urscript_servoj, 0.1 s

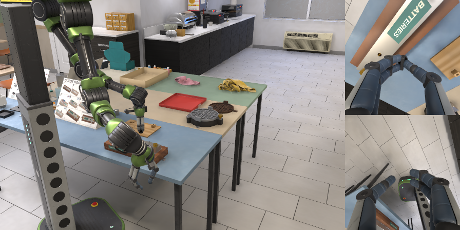R joints 99 22 72 40 -97 87, 69 -740 205, 1 0 -100, -100 4 -1, 30, tips 0 -24 146, 12 23 147, -12 23 146. L joints -61 29 47 -33 -99 -56, 376 -195 131, 0 -1 -100, 48 88 -1, 3, tips 0 10 145, 12 -10 146, -12 -10 146. Torso joints 817. Base. Camera -406 -1579 902, 54 74 -40, 80 -60 -2
servoj([1.7322, 0.3808, 1.2552, 0.7053, -1.6939, 1.5157]) # right
rq_move(194) # right
set_thumb([0.000, -0.024, 0.146]) # right
set_index([0.012, 0.023, 0.147]) # right
set_middle([-0.012, 0.023, 0.146]) # right
servoj([-1.0656, 0.5146, 0.8244, -0.5745, -1.7269, -0.9776]) # left
rq_move(250) # left
set_thumb([0.000, 0.010, 0.145]) # left
set_index([0.012, -0.010, 0.146]) # left
set_middle([-0.012, -0.010, 0.146]) # left
set_torso([0.817])
set_base([0.000, 0.000, 0.0000])

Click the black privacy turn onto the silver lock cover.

servoj([1.7306, 0.3834, 1.2492, 0.7046, -1.6909, 1.5153]) # right
set_index([0.012, 0.024, 0.147]) # right
servoj([-1.1516, 0.5026, 0.8445, -0.6835, -1.5122, -1.2776]) # left
rq_move(255) # left
set_thumb([0.000, -0.003, 0.139]) # left
set_index([0.012, 0.003, 0.141]) # left
set_middle([-0.012, 0.002, 0.141]) # left
set_base([0.000, 0.000, -0.0002])
